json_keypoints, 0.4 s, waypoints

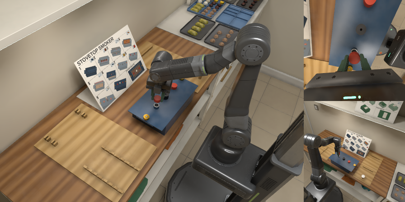R 446 32 159, 0 0 -100, -95 -32 0, 34. Base. Camera 95 743 1036, 31 -58 -75, -84 -54 7
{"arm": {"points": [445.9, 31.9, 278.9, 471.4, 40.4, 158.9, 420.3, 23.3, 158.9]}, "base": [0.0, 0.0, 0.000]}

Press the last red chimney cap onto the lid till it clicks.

{"arm": {"points": [445.4, 31.0, 267.3, 455.2, 34.3, 147.3, 436.2, 28.3, 147.3]}, "base": [0.0, 1.2, 0.000]}
